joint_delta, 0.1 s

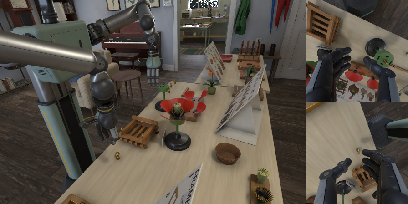R joints 113 41 -126 107 -66 20 -4, 480 -234 154, -15 7 -99, -90 39 17, 26, tips 0 -23 145, 23 21 146, 0 21 146, -23 21 147. L joints 117 42 -116 114 -72 16 87, 492 194 226, 1 -7 -100, -28 96 -7, 30, tips 0 25 145, 23 -23 147, 0 -23 147, -23 -23 147. Torso joints 744. Base. Camera 899 -657 607, -40 79 -48, 91 41 -7

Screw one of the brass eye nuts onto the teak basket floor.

R443458493479539481470499t500500499i500500500m500500500r500500500 L572537444474479543490500t500500500i500500500m500500500r500501500 B500500500
